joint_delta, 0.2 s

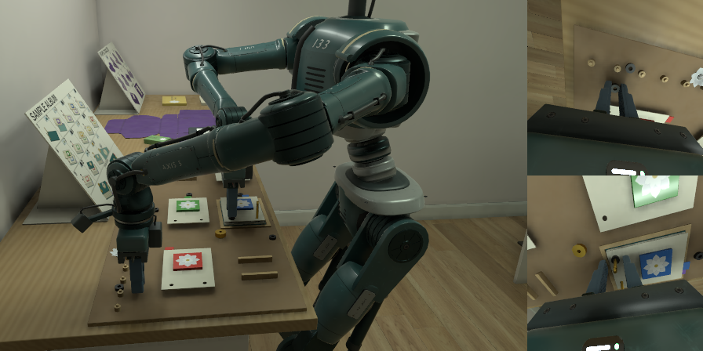R joints 84 6 -107 108 -102 75 -73, 304 45 49, 1 1 -100, -3 -100 -1, 28. L joints 86 50 -109 86 88 -67 36, 499 302 32, 1 0 -100, -1 -100 0, 14. Torso joints 403. Base. Camera 414 1057 527, -17 -92 -36, -99 17 3

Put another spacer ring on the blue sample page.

R532518532519540523488539 L527514497588485478573496 B500500500
